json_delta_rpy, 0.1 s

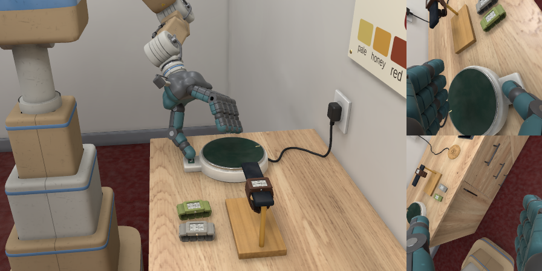R 644 20 302, 22 58 -79, 47 -77 -43, 156, tips 0 -96 181, 43 93 184, 14 93 184, -14 93 184, -43 93 184. L 373 487 84, 68 37 -64, -18 -76 -62, 98, tips 0 63 180, 43 -61 184, 14 -61 184, -14 -61 184, -43 -61 184. Camera 1292 388 568, -88 8 -46, 10 99 -2

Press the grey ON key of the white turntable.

{"left": {"grip": 0.64}}
